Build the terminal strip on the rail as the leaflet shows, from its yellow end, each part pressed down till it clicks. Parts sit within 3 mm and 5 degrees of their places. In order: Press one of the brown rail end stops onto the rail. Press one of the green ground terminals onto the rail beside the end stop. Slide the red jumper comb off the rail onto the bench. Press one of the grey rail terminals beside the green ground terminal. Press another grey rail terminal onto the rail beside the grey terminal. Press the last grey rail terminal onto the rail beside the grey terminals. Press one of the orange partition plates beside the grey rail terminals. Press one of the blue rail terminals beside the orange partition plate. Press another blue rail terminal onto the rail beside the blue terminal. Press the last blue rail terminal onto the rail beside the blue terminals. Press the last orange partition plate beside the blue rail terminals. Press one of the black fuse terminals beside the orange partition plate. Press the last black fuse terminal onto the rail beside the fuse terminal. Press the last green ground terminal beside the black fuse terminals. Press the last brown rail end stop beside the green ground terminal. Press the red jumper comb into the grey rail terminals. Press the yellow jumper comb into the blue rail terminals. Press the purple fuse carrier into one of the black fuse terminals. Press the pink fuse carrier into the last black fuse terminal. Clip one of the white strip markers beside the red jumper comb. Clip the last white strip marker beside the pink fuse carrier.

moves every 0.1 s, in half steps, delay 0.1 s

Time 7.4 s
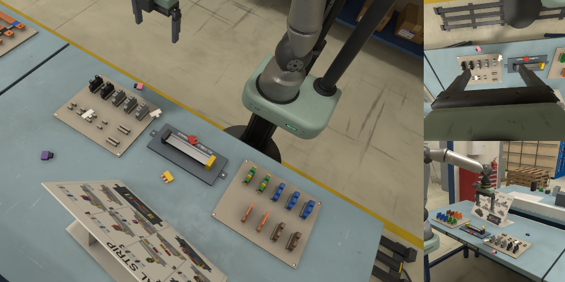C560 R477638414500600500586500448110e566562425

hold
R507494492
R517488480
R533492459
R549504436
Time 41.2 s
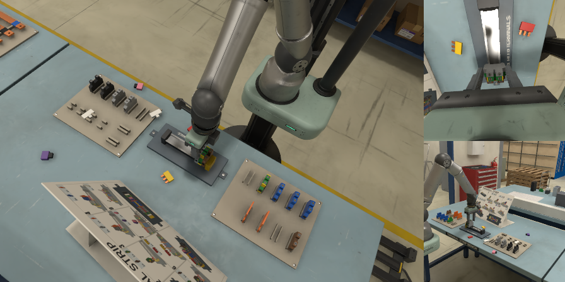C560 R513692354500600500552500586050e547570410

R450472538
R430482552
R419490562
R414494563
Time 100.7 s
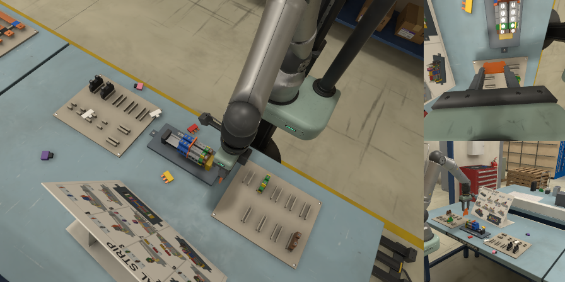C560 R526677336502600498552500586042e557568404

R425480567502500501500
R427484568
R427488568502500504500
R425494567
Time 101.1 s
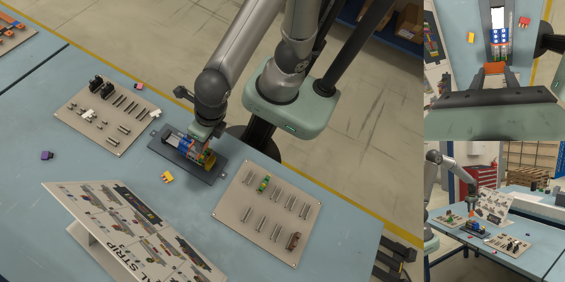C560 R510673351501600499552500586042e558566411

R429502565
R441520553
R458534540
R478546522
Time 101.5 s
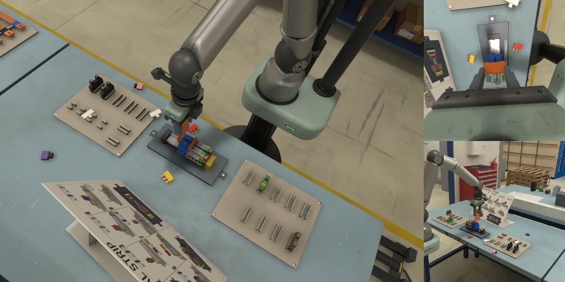C560 R497677363501600500552500586042e553568413

R493548508
R500532500
hold
R500500500
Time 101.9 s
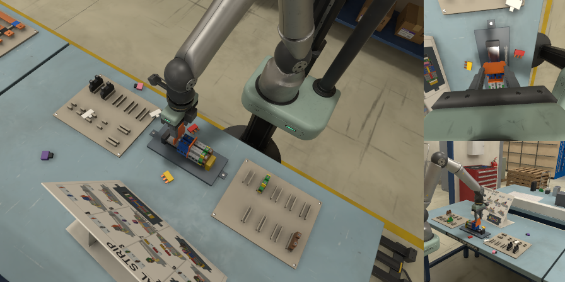C560 R496684364500600500552500586042e549569412

hold
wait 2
R506510494
R512522491
R511528493
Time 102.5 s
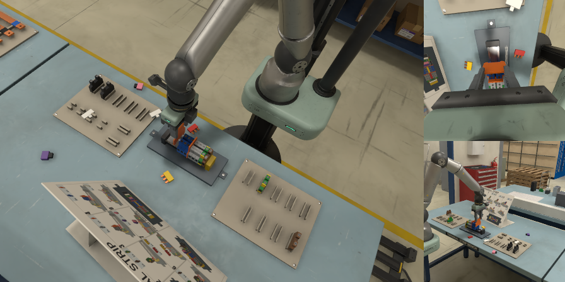C560 R497685363500600500552500586042e548570411

R506530497
R501530498
R501526498
R501520498
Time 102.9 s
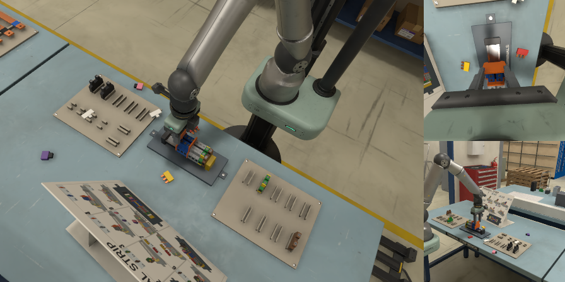C560 R498692363500600500552500586043e545571409

R501520498
R501520498
hold
R501508498
R501498498
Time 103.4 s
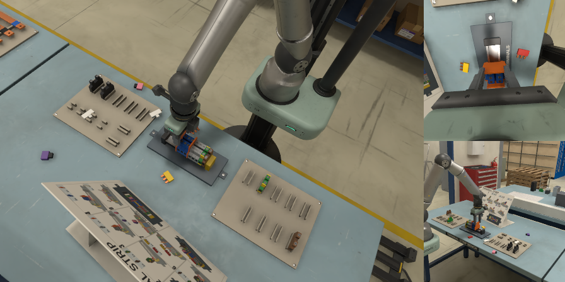C560 R498692363500600500552500586042e545572409

R501496498
hold
hold
R500500500500500500500
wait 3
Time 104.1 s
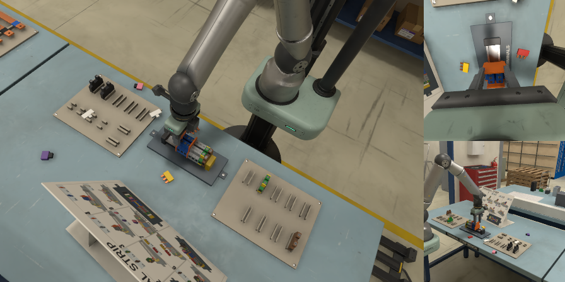C560 R498692363500600500552500586042e545571409

R500500500500500500511
hold
hold
hold
R500492500
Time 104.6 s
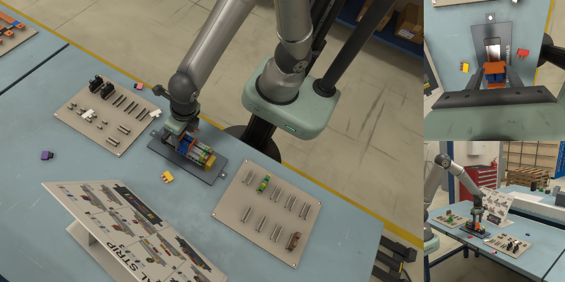C560 R498692363500600500552500586053e545571409

R500474500
R492462505
R473464519
R452474534500500500497
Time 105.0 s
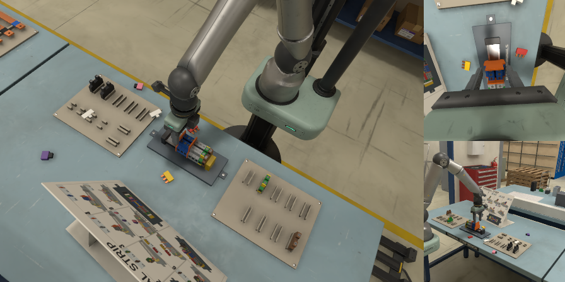C560 R497686363500600500552500586053e548570411

R434484549
R422492558
R418498561
R417502562
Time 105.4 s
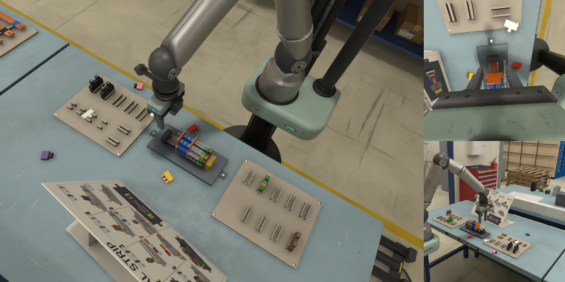C560 R482683375500600500552500586050e542572415

R418504561500500500500
R416504560
R418506561
R418508561
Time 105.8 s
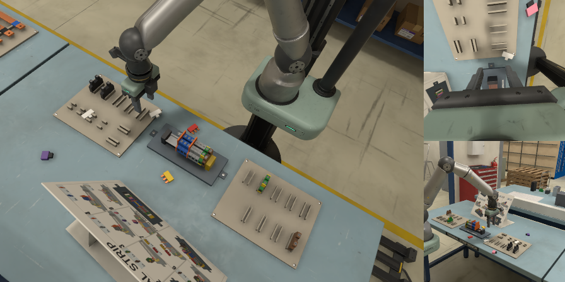C560 R464684388500600500552500586050e532577420

R418510561
R417510562
R418512561
R420516557
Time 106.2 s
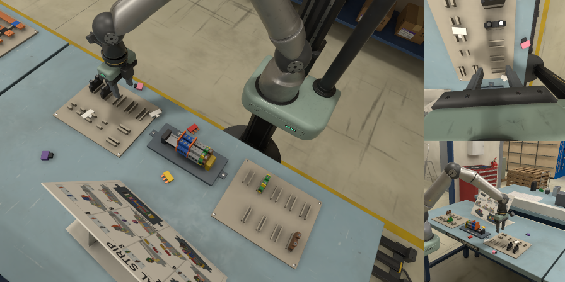C560 R446686402500600500552500586050e521585424

R425522553
R440528546
R465534528
R484532511
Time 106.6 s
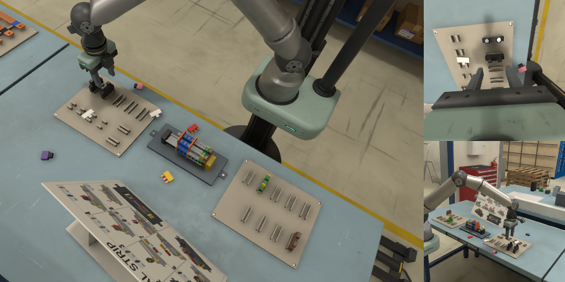C560 R431691413501600500552500586050e511595428

R495518501
hold
R500500500
hold
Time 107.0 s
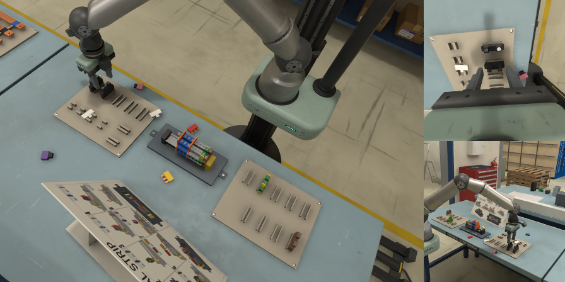C560 R430695414500600500552500586050e510596428

hold
R500514500
R501528498
R501532498
R500526500
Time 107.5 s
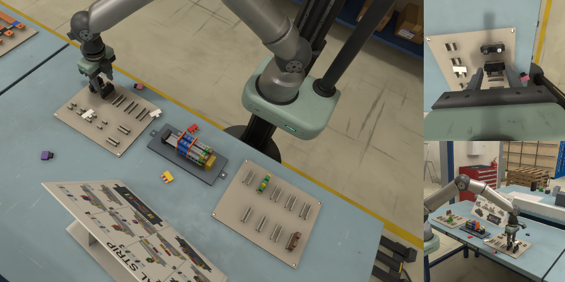C560 R430699414500600500552500586050e509598428

R500516500
R502506501
hold
hold
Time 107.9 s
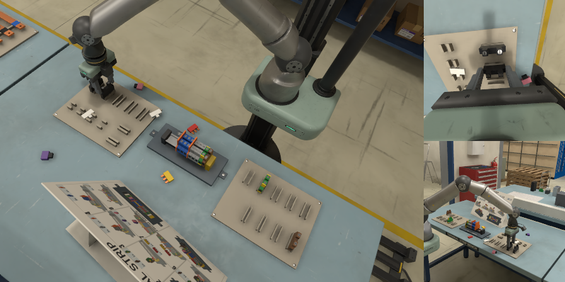C560 R430702414500600500552500586050e508599428

R498500499500500500460
R498500499500500500460
R500500500500500500463
hold
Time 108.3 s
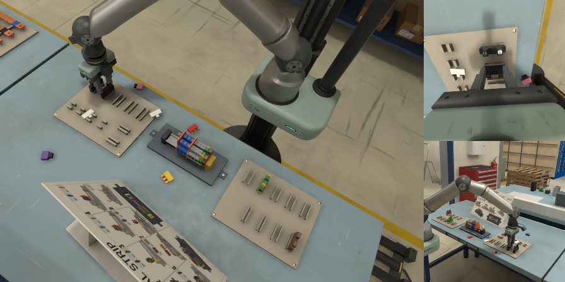C560 R430701414500600500552500586037e508599428

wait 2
R500480500
R504460498
R522454483
R543458467
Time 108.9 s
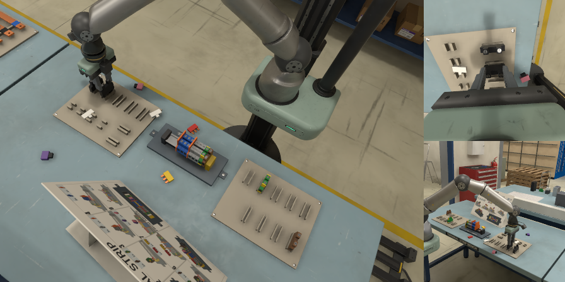C560 R431696413500600500552500586037e511595428

R562460453
R576462445
R583466438
R583470438
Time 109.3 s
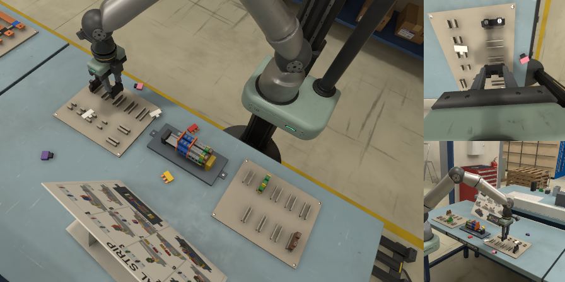C560 R445687402499600500552500586037e523583423

R583472438
R583474438
R584476436
R584476436
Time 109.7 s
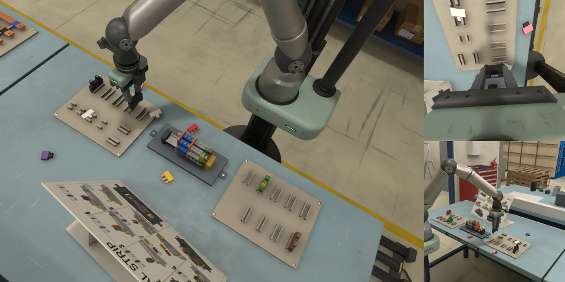C560 R464681388500600500552500586037e536575418

R584478436
R586482437
R583490438
R578498442
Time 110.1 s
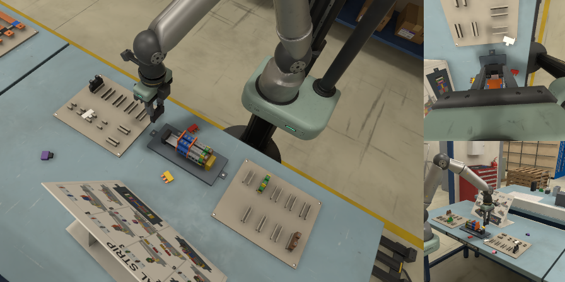C560 R483677374500600500552500586037e548569415

R557514459
R533530475
R513544489
R505548496
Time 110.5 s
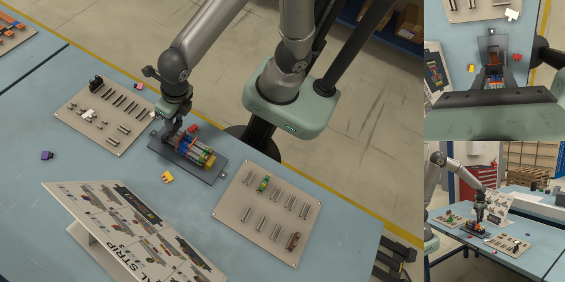C560 R493682366500600500552500586037e548570412

R500532500
hold
R500500500
hold
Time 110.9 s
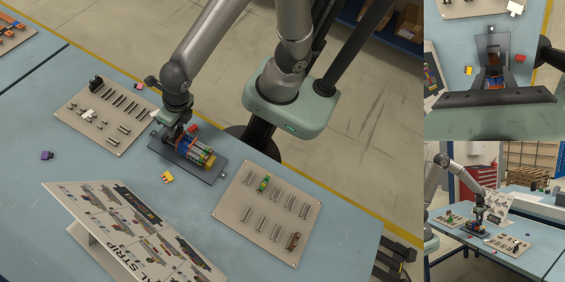C560 R493687365500600500552500586037e546571411

hold
hold
R506510497
R514522492
R511528493
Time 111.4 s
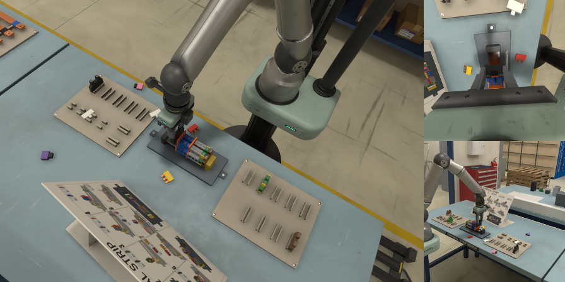C560 R495690365500600500552500586037e545571410

R506530497
R503530499
R503526499498500499500
R501522498
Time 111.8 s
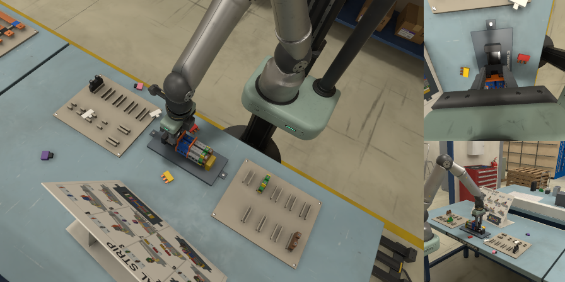C560 R495695364500600500552500586037e542573408

R503520499
hold
hold
R502508497
R502498497
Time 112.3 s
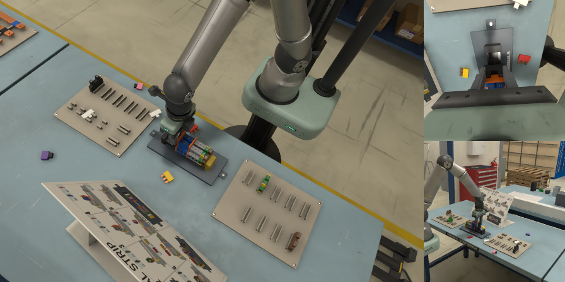C560 R495696364500600500552500586037e542573408

R504496498
hold
hold
R500500500500500500500
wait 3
